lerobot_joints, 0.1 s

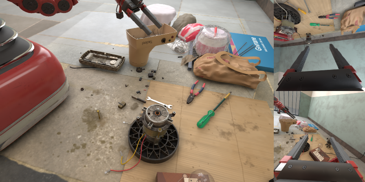R joints 42 24 -5 -3 77 -33 48, 677 -183 389, 32 94 -7, 93 -30 21, 80. L joints 59 2 9 28 66 -27 135, 517 445 302, 86 -7 -51, 6 100 -4, 72. Torso joints 126. Camera 772 -127 572, -35 62 -70, 86 51 2
{"right_j1.pos": 41.7, "right_j2.pos": 23.8, "right_j3.pos": -4.7, "right_j4.pos": -2.6, "right_j5.pos": 77.2, "right_j6.pos": -32.9, "right_j7.pos": 47.7, "right_grip.pos": 100, "left_j1.pos": 58.8, "left_j2.pos": 2.2, "left_j3.pos": 8.7, "left_j4.pos": 28.4, "left_j5.pos": 65.9, "left_j6.pos": -26.5, "left_j7.pos": 135.2, "left_grip.pos": 90, "t1.pos": 125.9}

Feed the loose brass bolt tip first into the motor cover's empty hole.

{"right_j1.pos": 41.7, "right_j2.pos": 23.8, "right_j3.pos": -4.7, "right_j4.pos": -2.6, "right_j5.pos": 77.2, "right_j6.pos": -32.9, "right_j7.pos": 47.7, "right_grip.pos": 100, "left_j1.pos": 58.1, "left_j2.pos": 2.2, "left_j3.pos": 9.4, "left_j4.pos": 28.4, "left_j5.pos": 68.1, "left_j6.pos": -27.9, "left_j7.pos": 127.4, "left_grip.pos": 85, "t1.pos": 125.9}
